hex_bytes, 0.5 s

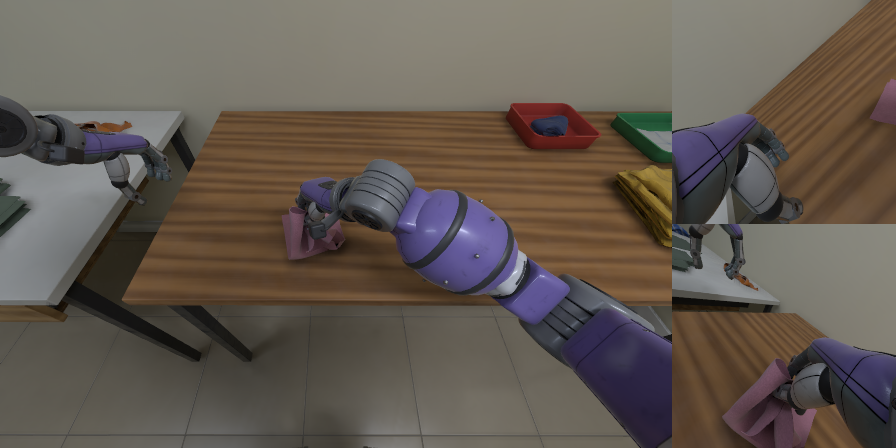R -49 405 322, -21 98 6, -47 -15 87, 0, tips 24 56 121, 22 68 125, 7 46 123, -12 50 119. L -348 343 362, 0 100 0, -22 0 -97, 50, tips 15 -15 124, 21 -79 125, 4 -80 126, -13 -80 121. Base. Head 0 52. Camera 506, 0 78 62, 100 0 0

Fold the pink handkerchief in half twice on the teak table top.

7AA8447BE826A5B5DAFFF8008008008008008008008008008008008008008008008008008007AB800800800800800800800800800800800800800800800800800
